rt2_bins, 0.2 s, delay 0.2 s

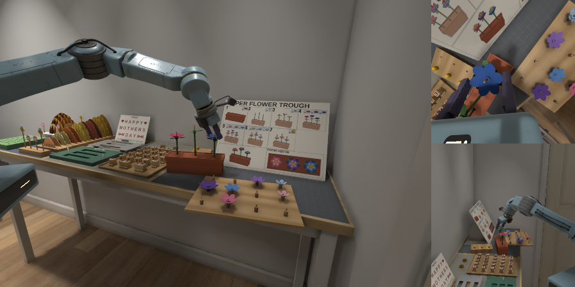R 773 70 933, 46 11 -88, 23 -97 0, 59. Camera 538 -556 1084, 33 91 -26, 94 -34 2

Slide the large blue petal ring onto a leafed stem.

0 128 128 128 128 128 128 23
